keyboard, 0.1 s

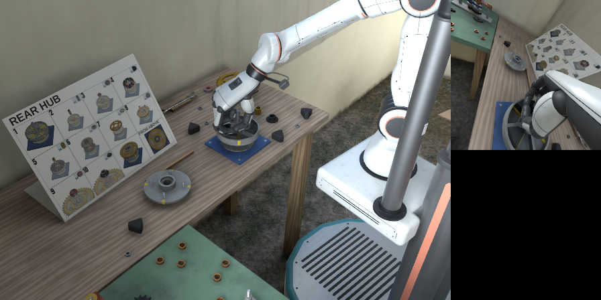R 10 888 1152, 0 100 -2, -95 -1 -31, 0, tips 26 56 150, 29 72 151, 9 61 97, -14 57 87, -30 57 78. Base. Camera 957, -1 64 77, 100 1 0

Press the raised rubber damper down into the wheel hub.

> thumb 0 -1 1 index -1 1 1 middle 0 0 -2 ring 0 0 -1 little 0 1 -1
